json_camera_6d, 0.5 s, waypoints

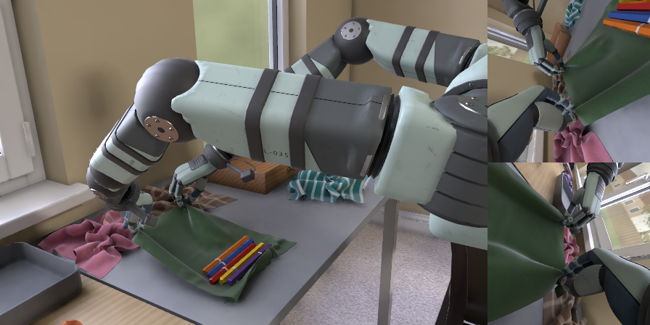R -128 89 1018, -22 82 53, -92 1 -39, 0, tips 12 37 102, 17 48 105, 4 47 104, -11 43 102. L -215 134 906, -23 84 49, -32 41 -85, 0, tips 12 -40 102, 18 -49 106, 3 -45 104, -11 -42 102. Base. Camera 1223, -4 -94 -33
{"right": {"position": [-0.128, 0.089, 1.018], "rotation": [0.328, 0.575, -0.749, -0.919, 0.012, -0.394], "gripper": 0.000, "thumb": [0.012, 0.037, 0.102], "index": [0.017, 0.048, 0.105], "middle": [0.004, 0.047, 0.104], "ring": [-0.011, 0.043, 0.102]}, "left": {"position": [-0.215, 0.134, 0.906], "rotation": [0.918, 0.357, -0.171, -0.320, 0.414, -0.852], "gripper": 0.000, "thumb": [0.012, -0.040, 0.102], "index": [0.018, -0.049, 0.106], "middle": [0.003, -0.045, 0.104], "ring": [-0.011, -0.042, 0.102]}, "base": [0.000, 0.000, 0.000]}

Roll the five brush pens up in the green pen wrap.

{"right": {"position": [-0.148, 0.091, 1.033], "rotation": [0.220, 0.597, -0.772, -0.940, -0.082, -0.330], "gripper": 0.000, "thumb": [0.015, 0.053, 0.094], "index": [0.017, 0.035, 0.100], "middle": [0.004, 0.043, 0.102], "ring": [-0.011, 0.043, 0.102]}, "left": {"position": [-0.238, 0.136, 0.923], "rotation": [0.938, 0.344, -0.049, -0.219, 0.477, -0.851], "gripper": 0.000, "thumb": [0.014, -0.044, 0.101], "index": [0.017, -0.041, 0.103], "middle": [0.004, -0.044, 0.104], "ring": [-0.011, -0.042, 0.102]}, "base": [0.000, 0.000, 0.000]}
